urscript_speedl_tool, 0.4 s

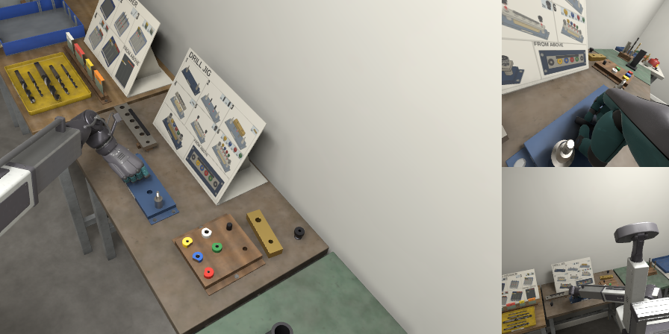R -253 1079 961, 16 96 22, 81 0 -58, 0, tips 18 37 103, 19 58 104, 7 33 73, -8 29 67, -17 31 59. Base. Camera 1093, 6 72 69, 100 -9 0

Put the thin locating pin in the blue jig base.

speedl(in_tool([-0.042, 0.000, -0.012, -0.05, 0.01, 0.18]), a=5)
rq_move(255)
set_thumb([0.000, 0.000, 0.000])
set_index([0.000, 0.000, 0.000])
set_middle([0.000, 0.000, 0.003])
set_ring([0.000, 0.000, 0.000])
set_little([0.000, 0.000, 0.000])
set_base([0.000, 0.000, 0.000])
